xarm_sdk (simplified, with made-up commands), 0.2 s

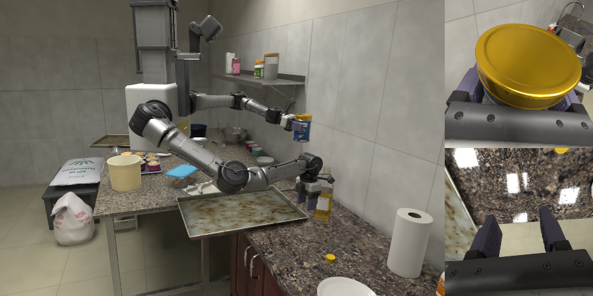R 647 -97 1009, 1 -2 -100, 57 -82 2, 54. L 635 218 1262, 86 -48 -16, -48 -88 0, 77. Base. Camera 520 -1219 1569, -19 94 -29, 98 20 1
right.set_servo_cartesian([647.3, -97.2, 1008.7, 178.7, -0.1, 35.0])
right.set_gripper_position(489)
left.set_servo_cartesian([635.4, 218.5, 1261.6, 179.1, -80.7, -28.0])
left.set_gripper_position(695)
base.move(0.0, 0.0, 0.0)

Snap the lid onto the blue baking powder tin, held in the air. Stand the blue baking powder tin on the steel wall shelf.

right.set_servo_cartesian([646.5, -98.1, 1008.5, 178.6, -0.1, 35.0])
left.set_servo_cartesian([634.8, 217.7, 1261.7, 178.8, -80.7, -27.7])
left.set_gripper_position(607)
base.move(-33.3, -18.1, 6.1)
